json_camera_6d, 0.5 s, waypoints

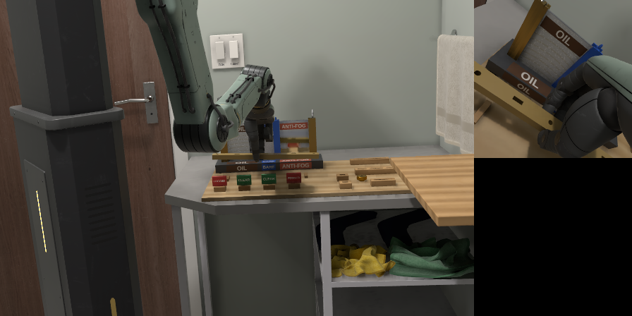R 58 -12 1628, 7 97 24, 10 -24 96, 19, tips 20 37 149, 31 74 150, 8 75 150, -13 50 69. Base. Camera 444, -7 -97 -23
{"arm": {"position": [0.058, -0.012, 1.628], "rotation": [-0.993, 0.043, 0.112, 0.098, -0.245, 0.965], "gripper": 0.019, "thumb": [0.020, 0.037, 0.149], "index": [0.031, 0.074, 0.150], "middle": [0.008, 0.075, 0.150], "ring": [-0.013, 0.050, 0.069]}, "base": [0.000, 0.000, 0.000]}

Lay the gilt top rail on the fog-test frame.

{"arm": {"position": [0.056, -0.122, 1.636], "rotation": [-0.993, 0.042, 0.111, 0.097, -0.242, 0.965], "gripper": 0.004, "thumb": [0.022, 0.054, 0.143], "index": [0.030, 0.066, 0.147], "middle": [0.007, 0.066, 0.147], "ring": [-0.014, 0.052, 0.067]}, "base": [0.000, 0.000, 0.000]}
